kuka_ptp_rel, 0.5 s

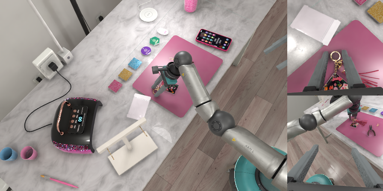R joints 70 48 -33 113 -69 79 8, 378 -46 242, 15 83 -54, 87 -37 -32, 80. L joints 76 15 -42 37 15 -97 -102, 606 314 22, 17 47 -87, 96 -29 2, 32. Torso joints 42. Camera 192 548 988, 40 -16 -90, -54 -84 -8

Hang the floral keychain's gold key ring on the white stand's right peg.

L: PTP_REL {A1 0.61, A2 -0.60, A3 -0.33, A4 -1.64, A5 -0.26, A6 0.48, A7 -0.33}
L: GRIP(28.0)
